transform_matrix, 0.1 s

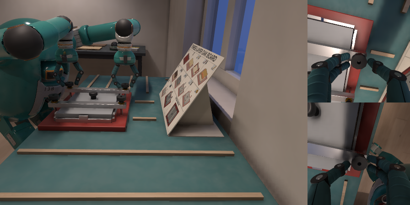R 285 -65 912, 0 0 -100, -79 -62 0, 38, tips 0 -28 145, 12 27 147, -12 28 147. L 511 24 911, 0 0 -100, 85 52 0, 39, tips 0 28 146, 12 -27 146, -12 -27 147. Base. Camera 927 -777 1178, -31 88 -36, 94 34 4
right matrix: 0.618 -0.787 0.002 0.285 -0.787 -0.618 0.003 -0.065 -0.001 -0.004 -1.000 0.912; gripper: 0.038; thumb: 0.000 -0.028 0.145; index: 0.012 0.027 0.147; middle: -0.012 0.028 0.147
left matrix: -0.522 0.853 0.004 0.511 0.853 0.522 0.001 0.024 -0.001 0.004 -1.000 0.911; gripper: 0.039; thumb: 0.000 0.028 0.146; index: 0.012 -0.027 0.146; middle: -0.012 -0.027 0.147
base: 0.000 0.000 0.000

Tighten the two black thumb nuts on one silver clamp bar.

right matrix: 0.907 -0.420 0.001 0.284 -0.420 -0.907 0.004 -0.064 -0.001 -0.004 -1.000 0.912; index: 0.012 0.026 0.147
left matrix: -0.861 0.508 0.006 0.510 0.508 0.861 -0.005 0.024 -0.008 -0.001 -1.000 0.912; thumb: 0.000 0.029 0.146; middle: -0.012 -0.028 0.147
